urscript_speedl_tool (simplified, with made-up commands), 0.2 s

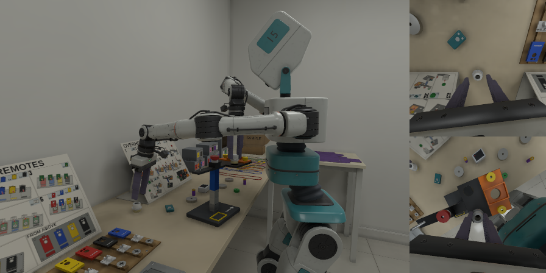R 124 199 977, -2 100 -3, 92 3 40, 30. L -270 351 952, -20 98 6, -26 0 -97, 52. Base. Camera 429, 0 12 99, 100 0 0

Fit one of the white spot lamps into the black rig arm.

right: speedl(in_tool([0.001, 0.001, 0.025, 0.00, 0.00, 0.00]), a=5)
right: rq_move(254)
left: speedl(in_tool([0.000, 0.000, 0.000, 0.00, 0.00, 0.00]), a=5)
left: rq_move(152)
set_base([0.000, 0.000, 0.00])
